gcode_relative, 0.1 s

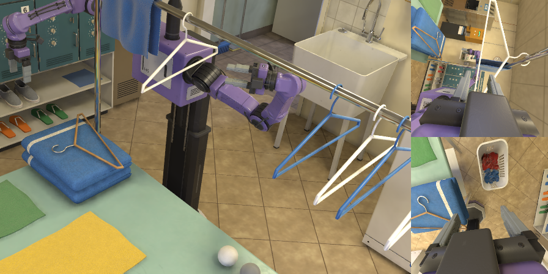R 625 -246 321, 0 0 -100, 0 -100 0, 94. L 278 521 561, 56 -83 -4, 1 -4 100, 40. Camera 1505 1490 1335, -64 -54 -55, -70 71 11

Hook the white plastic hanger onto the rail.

M2
